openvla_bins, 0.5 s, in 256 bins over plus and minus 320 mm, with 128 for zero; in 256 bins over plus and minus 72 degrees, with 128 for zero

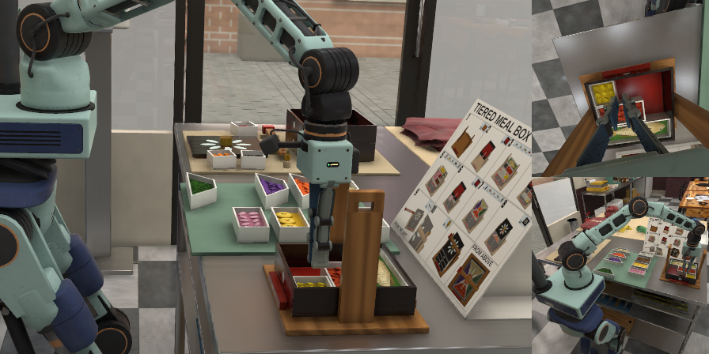R 80 116 1356, -4 96 27, -21 -27 94, 11. Base. Camera 578, 5 -96 -28

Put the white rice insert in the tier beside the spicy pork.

167 109 160 133 79 109 20 128 128 128
